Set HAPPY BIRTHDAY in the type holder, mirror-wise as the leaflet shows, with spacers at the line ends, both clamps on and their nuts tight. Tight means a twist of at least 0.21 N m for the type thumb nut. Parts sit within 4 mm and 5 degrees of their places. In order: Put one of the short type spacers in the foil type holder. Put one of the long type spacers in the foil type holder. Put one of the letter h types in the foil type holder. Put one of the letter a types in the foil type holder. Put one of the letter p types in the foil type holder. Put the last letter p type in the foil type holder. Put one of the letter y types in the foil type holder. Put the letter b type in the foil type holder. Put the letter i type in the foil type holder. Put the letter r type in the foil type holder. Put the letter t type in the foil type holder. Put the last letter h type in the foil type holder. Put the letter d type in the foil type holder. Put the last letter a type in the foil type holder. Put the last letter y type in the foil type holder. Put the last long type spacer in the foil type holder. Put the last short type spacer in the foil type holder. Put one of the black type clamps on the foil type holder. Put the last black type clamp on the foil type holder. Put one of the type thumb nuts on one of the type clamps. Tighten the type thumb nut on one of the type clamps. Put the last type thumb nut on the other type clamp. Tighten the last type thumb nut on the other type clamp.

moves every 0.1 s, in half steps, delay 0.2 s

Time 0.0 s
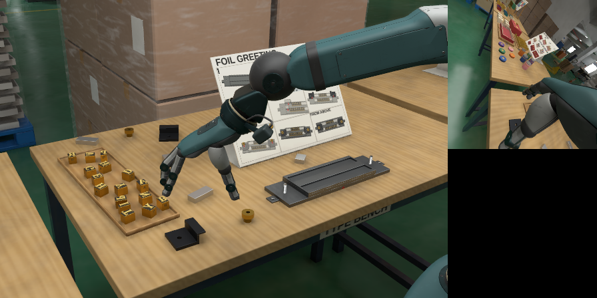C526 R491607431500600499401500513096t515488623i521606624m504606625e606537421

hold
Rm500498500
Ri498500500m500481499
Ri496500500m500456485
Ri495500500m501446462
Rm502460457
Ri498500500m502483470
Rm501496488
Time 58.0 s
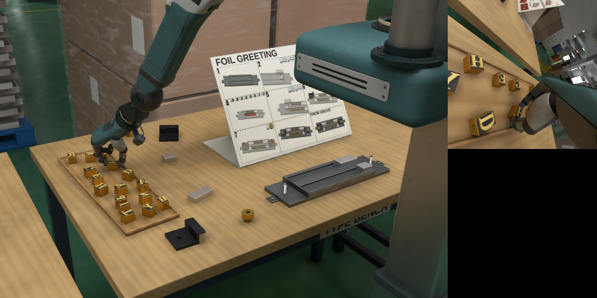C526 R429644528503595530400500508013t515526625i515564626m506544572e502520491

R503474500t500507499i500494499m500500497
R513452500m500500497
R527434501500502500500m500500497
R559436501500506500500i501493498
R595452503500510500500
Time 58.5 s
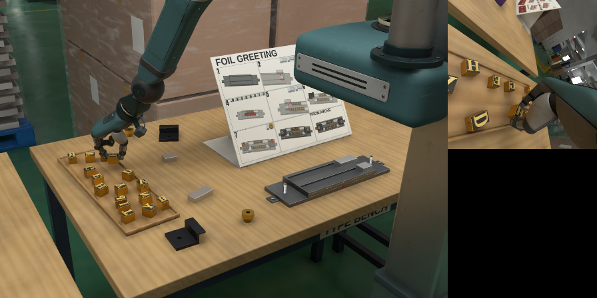C526 R431635528502595531400500508011t516528625i515564626m506544568e502510491

R619472503499512498500
R627488504499514498500
R630500504499516498500
R629502505499516498500
R629502505499518498500
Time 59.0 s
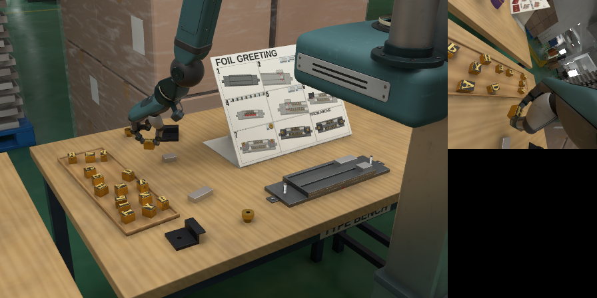C526 R460628528505595529402499519011t516527625i515564626m506544567e509492496

R631500505499520498500
R631500505499520498500
R629500505500522500500
R627500506500524500500
R630502507499526498500
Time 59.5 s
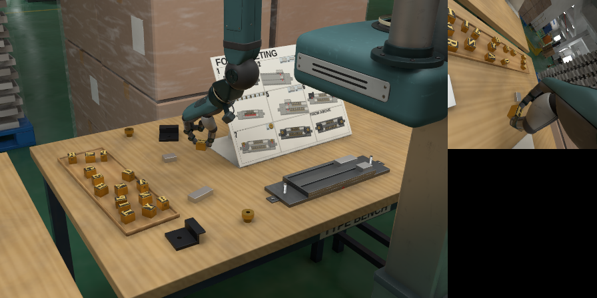C526 R493628528509596527406499535011t516527625i515564626m506544567e517488506

R630502507499528498500
R631500505499530498500
R631500505500532500500
R630500507500536500500
R630500507500538500500
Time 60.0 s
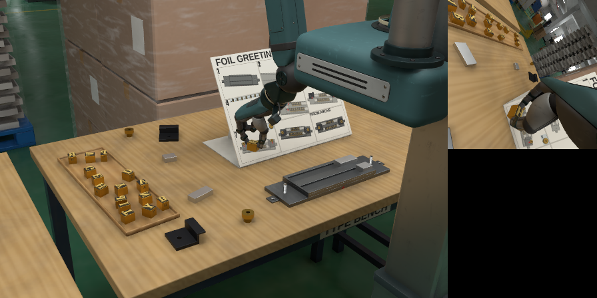C526 R525628528515596523418499558011t516527625i515564626m506544567e531490520

R631500505499540498500
R631502505499542498500
R627506506500542500500
R610512505500538500500
R590518504500532500500
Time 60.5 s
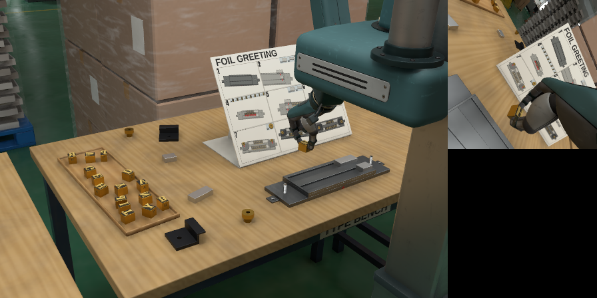C526 R558628529521597515444500583011t516527625i515564626m506544567e557495533

R558524503500520497500
R528524502
R510516502
R504506502500502500500
hold
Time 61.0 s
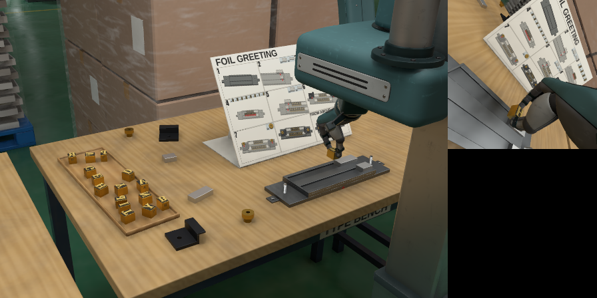C526 R570633529524596511457500590011t516527625i515564626m506544567e570502536

R502498499500500500500
hold
hold
hold
R500508500
R500516500502498499500
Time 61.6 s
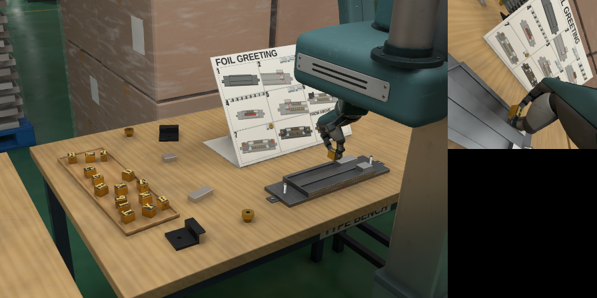C526 R571633529524596511458500591011t516527625i515564626m506544567e570502536

R499520498502496499500
R499520498500496497500
R498516501
R500512500
R500508500
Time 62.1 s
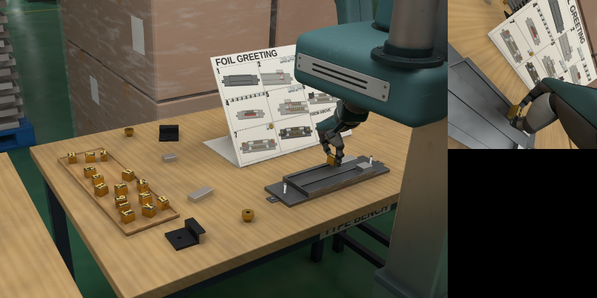C526 R571638529525596512455500590011t516527625i515564626m506544567e570507537

R500506500
R501504502
R504502502502500499500
R505500503
R505500503502500499500
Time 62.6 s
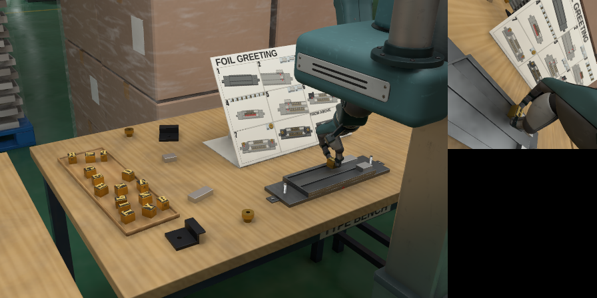C526 R571640529525596513456500590011t516527625i515564626m506544567e570508537

hold
R503502500t500505499i501496499
Rt500502500i500499500
Rt500499500i500501500
Rt500497500i500503500
